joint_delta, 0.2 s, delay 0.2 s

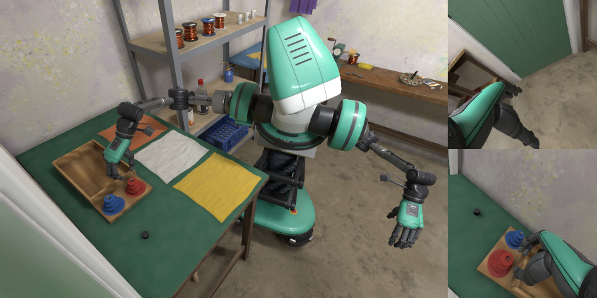R joints 69 84 -25 96 75 -77 20, 577 -495 881, 0 0 -100, 98 -20 0, 31, tips 15 24 124, 24 71 125, 7 70 125, -10 40 66, -21 39 59. L joints -27 19 63 138 68 -76 -20, 311 459 684, 0 0 -100, -100 0 0, 96, tips 15 12 123, 21 -106 124, 4 -106 125, -13 -107 122, -28 -104 102. Torso joints 75. Base. Camera 930 43 1488, -67 -29 -68, -38 92 -1

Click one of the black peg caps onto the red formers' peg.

R495520498490436473618503t500498500i500500500m500501500r500500501l500501501 B500500500
